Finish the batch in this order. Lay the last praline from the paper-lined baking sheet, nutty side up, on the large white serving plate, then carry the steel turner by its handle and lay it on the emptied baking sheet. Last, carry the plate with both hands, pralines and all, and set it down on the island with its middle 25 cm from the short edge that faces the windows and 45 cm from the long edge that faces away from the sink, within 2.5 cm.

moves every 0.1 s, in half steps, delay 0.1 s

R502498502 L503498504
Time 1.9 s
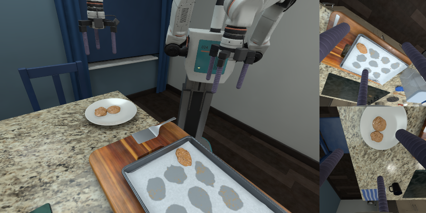C531 R432549447500600500600500494116e525469475 L557557391500600500600500493116e624475461

R513502493500502500500 L514498508
R527508481500506500497 L531498512
R546516467500512500500 L550498515
R560522454500516500500 L561498519
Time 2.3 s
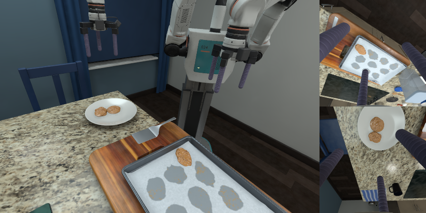C531 R437552443500600500599500488113e529471474 L562557393500600500600500493116e629473464

R550518462500512500500 L548498515
R522506486e503496507 L520498508
R502500500e483480528
Re478478533
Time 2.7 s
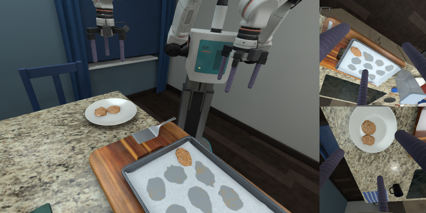C531 R443554437500600501599500483113e532470476 L569557394500600500600500493116e633471466

Re477480531
Re477480531
R522504486498504502500e495490515 L522498506
R551518460500512502500 L545500514
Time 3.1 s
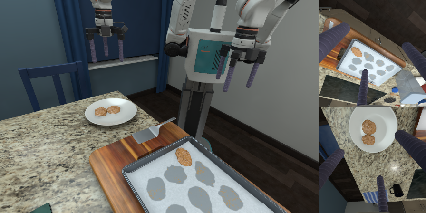C531 R444555436500600500598500482113e528466482 L569557395501600500600500493116e634470466

R573528443500518500496 L561498519
R578530438500518500500 L565498520e550490515
R574530439500518500494 L563498520
R572532439498518500500e520512488 L559498523
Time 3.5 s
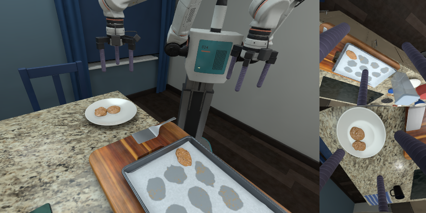C531 R460562422500600501595501468107e538470476 L583557399500600500600500493116e646467471

R570532442498518498500e506504499 L558498523
R570528442498518498500e496500499 L558496523
R572530439498518500496e485498499 L550496519
R572530439500518500500e488502490 L539498513
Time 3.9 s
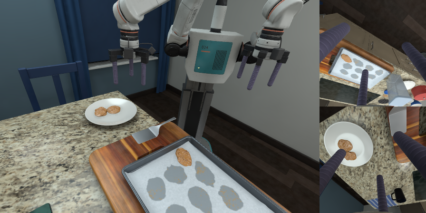C531 R476570409499600501589501455103e538470477 L595557403500600500600500493116e655465477

R572530439500520498500e487506484 L524500508
R572532439498520498500e488510480 L511500504
R572532439498518500496e485512476
R572530439498518500500e486518470
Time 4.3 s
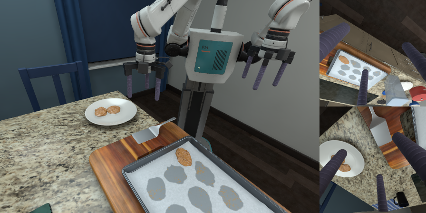C531 R492577394499600501581501442099e536472473 L598557404500600500600500493116e658465478

R570530440498518498500e483520467
R572532441498518498500e490528461
R572530439498518498496e498532458
R572530439498518500500e498536456
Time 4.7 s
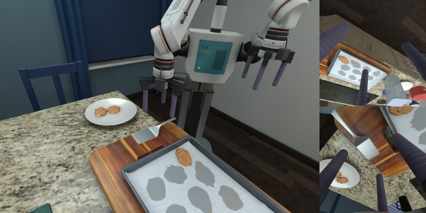C531 R508584380500600501572500431095e535478465 L598557404500600500600500493116e658465478

R570530440498518500500e497540454
R567530444498518498500e493542454
R560530450498516498497e500544457
R549532458498512500500e507546460
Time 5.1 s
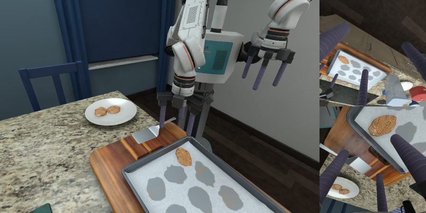C531 R523592367500600500562500422092e535486456 L598557404500600500600500493116e658465478

R539540468500510500500e505544462
R530548476500508500500e501544465
R521554484498506500500e490540467
R513560491e486536472 L498498502
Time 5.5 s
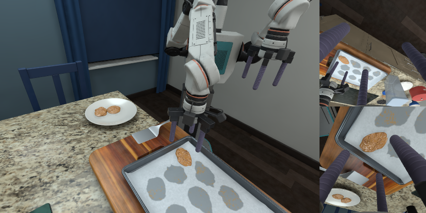C531 R531603361499600501557501418092e535495449 L598557404500600500600500493116e658465478

R505554495498502498500e493532477
R502542500
R500524502
hold
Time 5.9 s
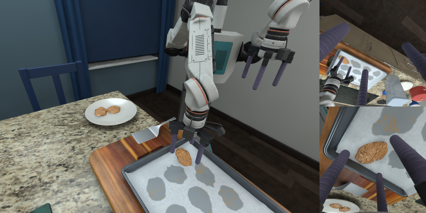C531 R531612360500600500556500417092e535499446 L598557404500600500600500493116e658465478

hold
hold
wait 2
R499498504 L499498504
hold
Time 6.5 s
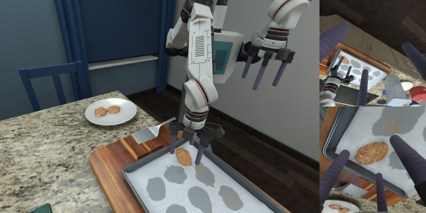C531 R531612360500600500556500417092e535499446 L598557404500600500600500493116e658465478

hold
hold
hold
R500510502500500500497 L500498502
R500524502
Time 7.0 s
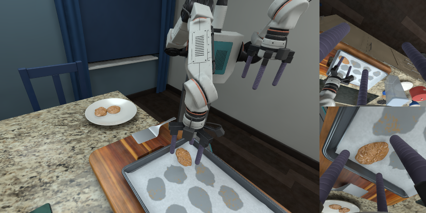C531 R531613360500600500556500417092e535499446 L598557405500600500600500493116e658465478

R500526500
R500520500
R500516502
R499514504
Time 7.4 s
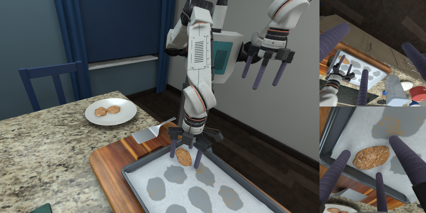C531 R531618360500600500556500417089e535502444 L598557404500600500600500493116e658465478

R499508504
hold
R499508504500500500495
hold
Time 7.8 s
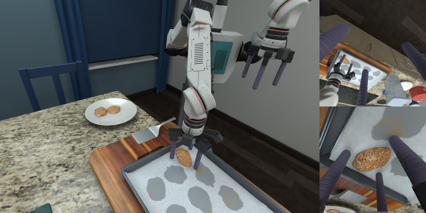C531 R531619360500600500556500417089e535503444 L598557405500600500600500493116e658465478

hold
hold
R501508504500500500494
hold
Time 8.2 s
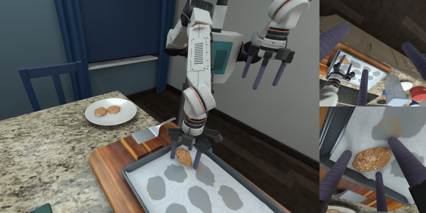C531 R531619360500600500556500417080e535503444 L598557405500600500600500493116e658465478

hold
hold
R499508504500500500495
hold
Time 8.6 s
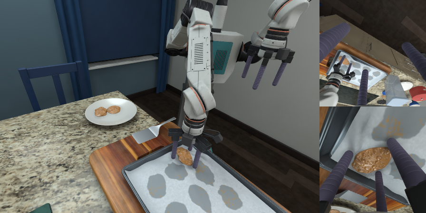C531 R531619360500600500556500417075e535503444 L598557405500600500600500493116e658465478

hold
hold
R499508504500500500494
hold
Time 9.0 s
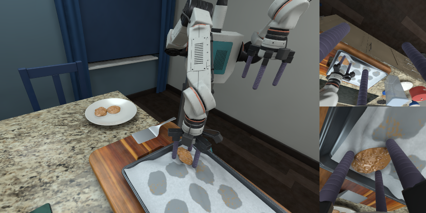C531 R531619360500600500556500417070e535503444 L598557405500600500600500493116e658465478

hold
hold
R499508504500500500493
hold
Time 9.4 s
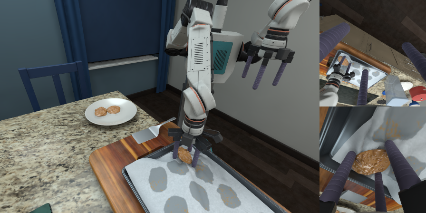C531 R531619360500600500556500417066e535502444 L598557405500600500600500493116e658465478

hold
hold
hold
hold
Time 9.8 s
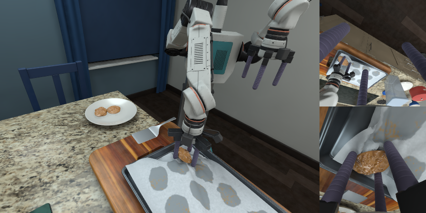C531 R531619360500600500556500417064e535502444 L598557405500600500600500493116e658465478

hold
hold
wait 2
R501492504
R499474504
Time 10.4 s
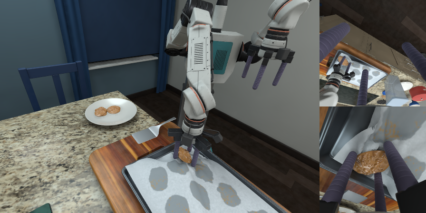C531 R531618360500600500556500417063e535502444 L598557404500600500600500493116e658465478

R491458508
R485454515
R469450528
R454452537
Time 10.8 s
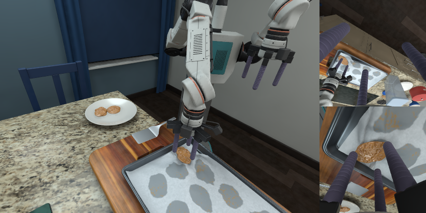C531 R527609363500600500556500417061e533495449 L598557405500600500600500493116e658465478

R467470527 L498498502
hold
hold
R502498500
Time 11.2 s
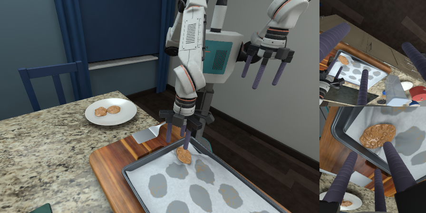C531 R523605366500600500556500417061e531491451 L598557404500600500600500493116e658465478

hold
hold
R516510497500504500511
R532522488500508500520
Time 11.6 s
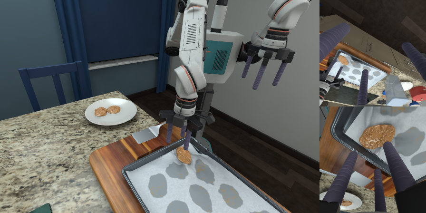C531 R525606365500600500555500417063e532492451 L598557405500600500600500493116e658465478

R538530485500508500500
R532530486500508500500
R519532494
R508530500
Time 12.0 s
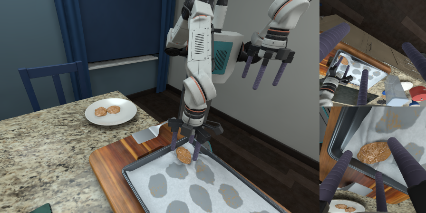C531 R531613362500600501550501414081e536498447 L598557404500600500600500493116e658465478

R502526502
R498520502
R498518502
R500516502
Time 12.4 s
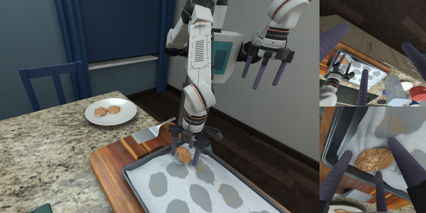C531 R532618362500600500550500414081e536501445 L598557405500600500600500493116e658465478

R500512502
hold
R500508502500500500496
hold
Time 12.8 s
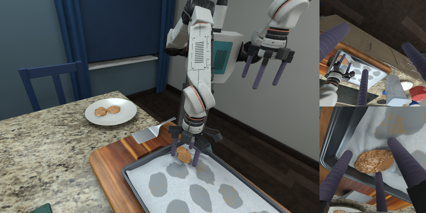C531 R532619362500600500550500414081e536501445 L598557405500600500600500493116e658465478

hold
R499508504
R499508504500500500494
hold
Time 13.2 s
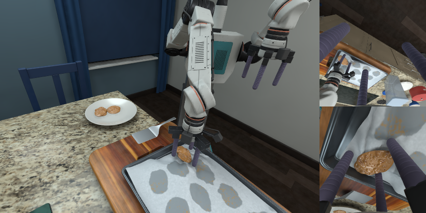C531 R532619362500600500550500414072e536501445 L598557405500600500600500493116e658465478

hold
hold
R499508504500500500495
hold
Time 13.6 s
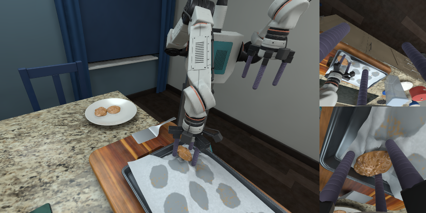C531 R532619362500600500550500414067e536501445 L598557405500600500600500493116e658465478

hold
hold
R499508504500500500493
hold
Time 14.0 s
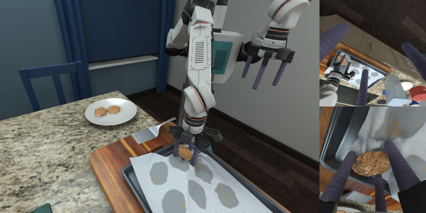C531 R532619362500600500550500414065e536501445 L598557405500600500600500493116e658465478

hold
hold
hold
hold
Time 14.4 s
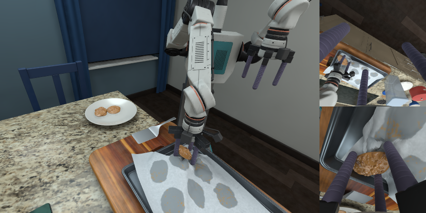C531 R532619362500600500550500414063e536501445 L598557405500600500600500493116e658465478

hold
hold
hold
hold
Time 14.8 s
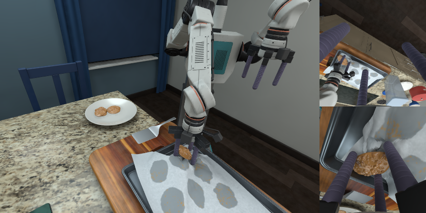C531 R532619362500600500550500414063e536501445 L598557405500600500600500493116e658465478

hold
hold
hold
R499500504
R499492504
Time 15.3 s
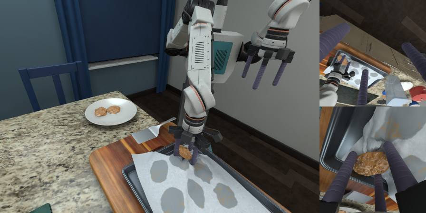C531 R532619362500600500550500414063e536501445 L598557405500600500600500493116e658465478

R498484502
R498478502
R501478504
R501482504
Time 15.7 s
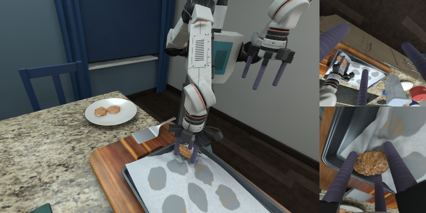C531 R532616362500600500550500414062e536499447 L598557404500600500600500493116e658465478

R500488502
hold
R498498502
hold
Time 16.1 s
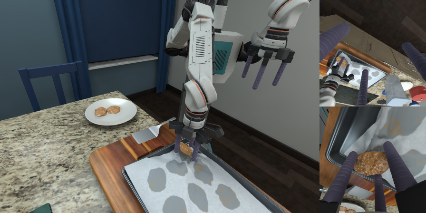C531 R532614362500600500550500414062e536498447 L598557404500600500600500493116e658465478

R499498504502500498500
R501496506509492492500
R500496510516484487500
R493498516521482484500
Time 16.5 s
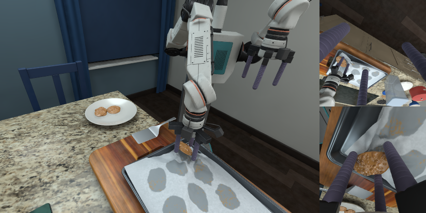C531 R532613363504600505554502416060e531500445 L598557405500600500600500493116e658465478

R490500520523484483500
R490502524524482485500
R492502520518486488500
hold
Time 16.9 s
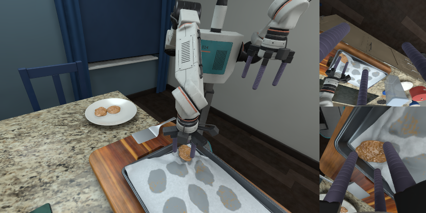C531 R530614367513597523566509425060e522507440 L598557404500600500600500493116e658465478

hold
hold
hold
R498498502
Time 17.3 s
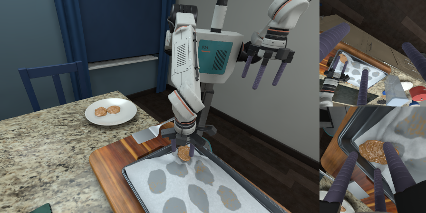C531 R530614367514596525566509426060e521508440 L598557405500600500600500493116e658465479

R498492500496506503500
R500486500493512505500
R502480500491518506500
R502480500487522509506
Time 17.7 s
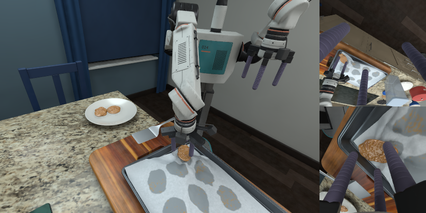C531 R530612367513597521561508421060e523503442 L598557404500600500600500493116e658465478

R504486497486524511500
R507494495486528511511
R509500492485528509500
R509502492485526509504
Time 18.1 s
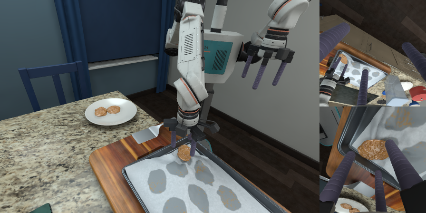C531 R531610365509599508544503410071e530497447 L598557405500600500600500493116e658465478

R505500493486524511500
R505500495487520509500e526496507
R506500497491516506500e509500502
R502500500494510503500
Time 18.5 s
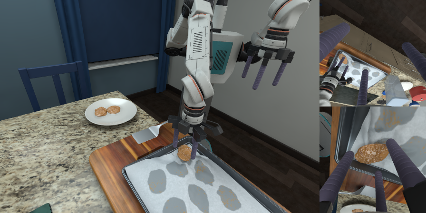C531 R532611364503600497528497404075e536495450 L598557405500600500600500493116e658465478

R500500500
R500498502500502500503
hold
R500498502
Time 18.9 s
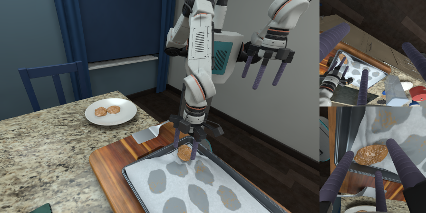C531 R532611363501600496524496403075e536494450 L598557404500600500600500493116e658465478

hold
hold
R498514502498498502500
R498528502
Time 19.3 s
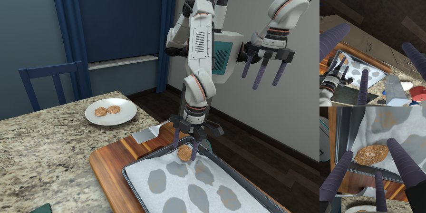C531 R532612363501600495525495403078e537495449 L598557405500600500600500493116e658465478

R500530502
R498522500
R498518502
R499514504
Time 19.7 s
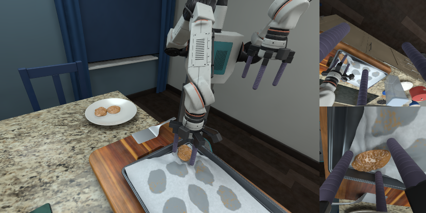C531 R532618363501600496525496403078e537498447 L598557404500600500600500493116e658465478

R499508504
R498508502500500500495
hold
R500508502500500500494
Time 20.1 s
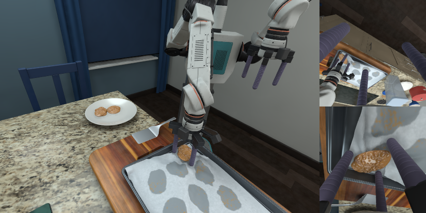C531 R532618363501600496525496403077e536498447 L598557405500600500600500493116e658465478

hold
R500508502498500500500
hold
R498508502498500500494
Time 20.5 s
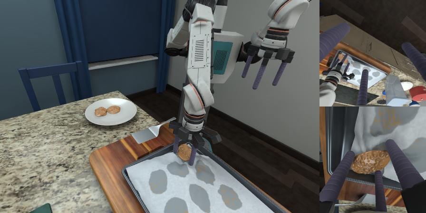C531 R532618363501600496525496403072e537499447 L598557405500600500600500493116e658465478

hold
hold
hold
R501508504500500500493
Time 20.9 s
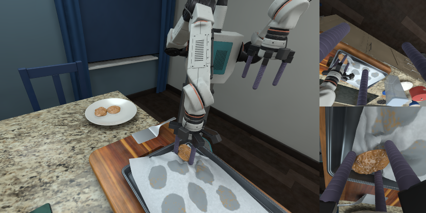C531 R532618363501600496525496403067e537498447 L598557405500600500600500493116e658465478

hold
R498508502
hold
hold
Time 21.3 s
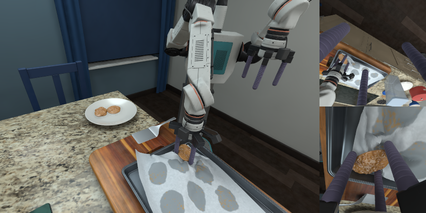C531 R532618363501600496525496403064e537499447 L598557405500600500600500493116e658465478

hold
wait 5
R498500502
R500492502
R500484502
